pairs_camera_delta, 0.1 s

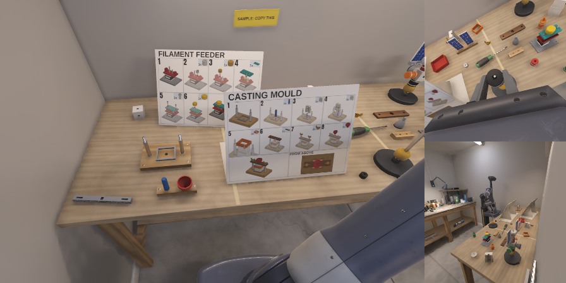R 653 -62 595, 6 2 100, 100 7 -7, 34. Base. Head -5 47. Camera 1510, 0 -68 -73

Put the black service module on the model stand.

position x=+0 y=+1 z=+2 rotation rx=+0.0 ry=-0.1 rz=+0.0 grip=-34 | base forward=+0 left=+0 turn_left=+0.0 | head pan=+0.1 tilt=+0.0
